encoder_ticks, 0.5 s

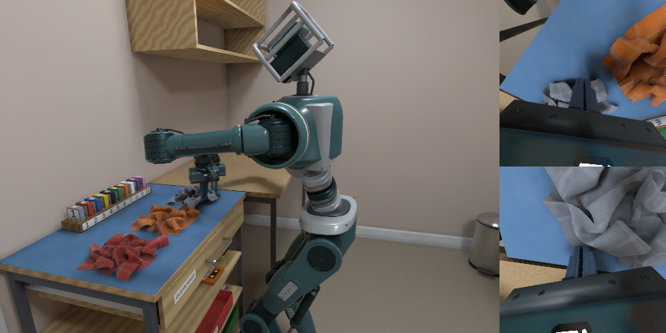R joints 68 37 -84 93 -108 84 -64, 473 -162 814, 0 -1 -100, 87 50 -1, 4. L joints 86 25 -103 109 72 -68 41, 416 20 861, 17 -16 -97, 73 68 2, 2. Torso joints 379. Base. Camera -217 1005 1303, 38 -88 -27, -92 -39 -2
2824,2465,1095,3104,822,3008,1323,4,3027,2332,881,3289,2872,1271,2514,2,379,0,0,2048

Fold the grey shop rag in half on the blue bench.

2827,2463,1094,3101,829,3016,1321,24,3028,2332,881,3289,2873,1271,2514,0,379,0,0,2048
